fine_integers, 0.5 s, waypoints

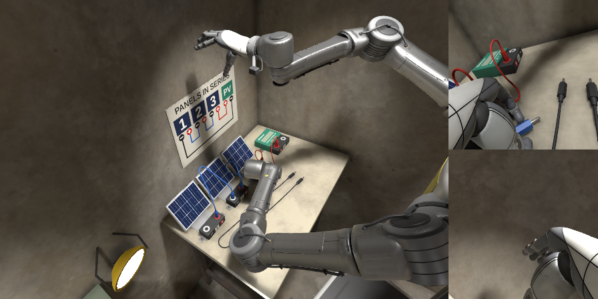R 787 162 595, 73 17 -66, 61 28 74, 104, tips 9 -10 133, 25 112 135, 7 113 135, -11 113 131. L 635 23 6, -18 -18 -97, -64 77 -3, 13, tips 16 -30 122, 18 -72 123, 7 -47 80, -11 -43 71. Base. Camera 124 628 915, 61 -43 -66, -64 -76 -10
78659,16243,59490,13881,20191,8167,10370,876,-998,13307,2488,11228,13491,651,11270,13534,-1136,11310,13134,63539,2344,617,9801,-27388,1599,1335,1632,-2990,12171,1772,-7185,12314,697,-4705,7978,-1091,-4311,7092,0,0,0

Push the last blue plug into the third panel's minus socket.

78719,16251,59449,13894,20200,8170,10370,877,-993,13308,2491,11221,13493,654,11266,13535,-1140,11305,13136,63646,2421,483,9820,-27370,1600,677,1732,-3390,12271,1886,-6675,12384,695,-4714,7999,-1082,-4351,7042,1,6,3
